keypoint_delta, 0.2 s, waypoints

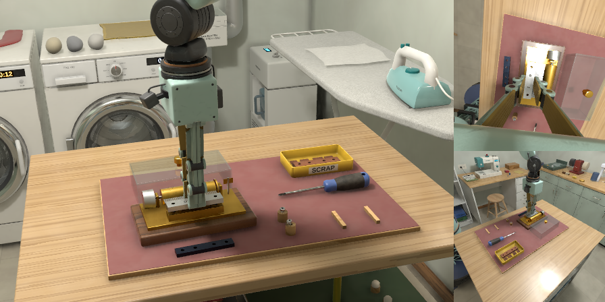R -82 561 1056, 0 100 0, -29 0 96, 24. Camera 652, -1 41 91, 100 3 0

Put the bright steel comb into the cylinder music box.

R500505500493500523507500478
